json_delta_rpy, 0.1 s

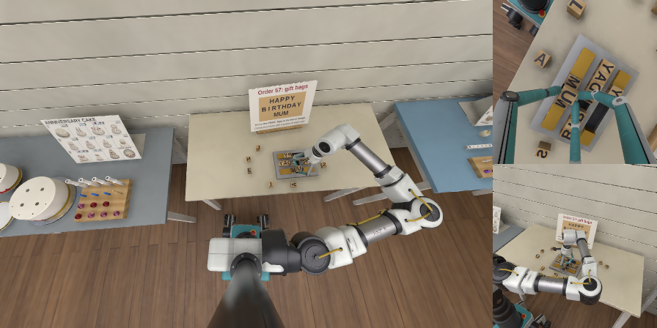R 437 -281 61, 4 13 -99, 99 10 6, 24, tips 0 -33 200, 9 6 201, -9 6 200. Base. Camera 112 -9 922, 36 1 -93, 1 -100 -1

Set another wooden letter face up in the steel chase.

{"arm": {"position": {"x": 0.3, "y": -0.4, "z": -1.2}, "rotation": {"roll": 0.2, "pitch": -0.5, "yaw": -0.3}, "grip": 0.05}}
